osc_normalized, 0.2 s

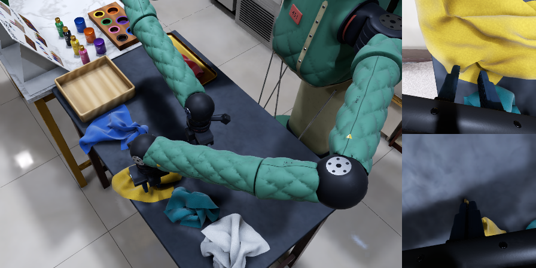R 632 108 53, 0 0 -100, 10 99 0, 2. L 839 154 46, 3 -1 -100, -99 10 -3, 30. Base. Camera 992 712 1104, -30 -50 -81, -86 51 0

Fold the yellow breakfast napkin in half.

[-0.001, -0.002, 0.001, 0.000, 0.000, 0.000, 0.95, 0.002, 0.001, 0.018, 0.000, 0.000, 0.000, 0.46, 0.000, 0.000, 0.000]
